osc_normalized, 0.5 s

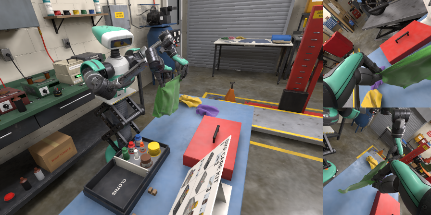R 548 -139 328, -5 18 -98, -26 95 18, 0, tips 15 41 125, 24 49 125, 7 50 126, -10 43 56, -22 42 51. L 550 72 300, 4 -5 -100, -99 -11 -4, 0, tips 16 -41 125, 26 -47 125, 6 -47 126, -10 -43 56, -22 -42 51. Base. Camera 1036 -825 663, -51 70 -49, 82 57 -5

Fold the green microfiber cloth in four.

[0.039, -0.032, -0.014, -0.018, -0.006, -0.001, 1.00, 0.000, 0.000, 0.000, 0.000, 0.000, 0.000, 0.000, 0.000, 0.000, 0.000, 0.000, 0.000, 0.000, 0.000, 0.000, 0.027, -0.027, 0.133, 0.083, -0.064, 0.142, 1.00, 0.000, 0.000, 0.000, 0.000, 0.000, 0.000, 0.000, 0.000, 0.000, 0.000, 0.000, 0.000, 0.000, 0.000, 0.000, 0.000, 0.000, 0.000]
